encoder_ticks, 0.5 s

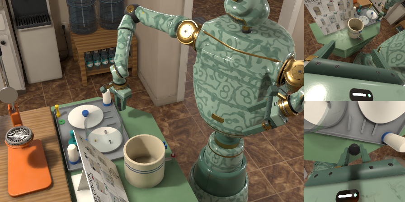R joints 36 92 -70 119 90 -68 -122, 269 -456 89, 0 -2 -100, -11 -99 2, 32. L joints 58 78 -25 135 -86 81 -35, 333 200 440, 26 -70 -66, -94 -35 0, 110. Torso joints 448. Base. Camera 1227 512 1266, -59 -48 -65, -64 77 2
2457,3099,1251,3399,3068,1274,655,32,2704,2940,1758,3585,1074,2966,1644,110,448,0,0,2048

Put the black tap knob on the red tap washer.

2495,2960,1251,3578,3021,1049,675,0,2703,2940,1758,3585,1074,2966,1644,110,448,0,0,2048
